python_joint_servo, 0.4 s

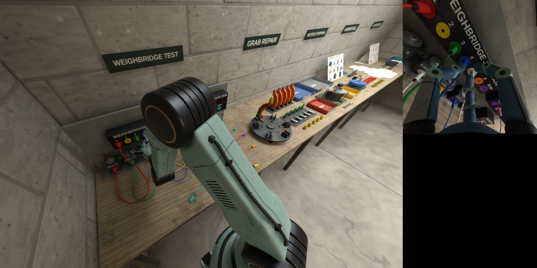R joints -23 33 127 25 -71 53, 593 152 1076, 99 0 -11, 5 -87 49, 21, tips 0 -19 146, 16 9 146, -16 9 147. Torso joints 310. Base. Camera 40 167 1567, 62 -38 -69, -52 -85 0
arm.servo_j([-0.402, 0.584, 2.215, 0.430, -1.234, 0.918])
arm.gripper.move(0.021)
arm.move_thumb(0.000, -0.019, 0.146)
arm.move_index(0.016, 0.009, 0.146)
arm.move_middle(-0.016, 0.009, 0.147)
torso.move(0.310)
base.move(0.000, 0.000, 0.000)

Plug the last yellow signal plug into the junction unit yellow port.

arm.servo_j([-0.512, 0.396, 2.419, 0.651, -1.137, 0.867])
arm.move_index(0.015, 0.009, 0.147)
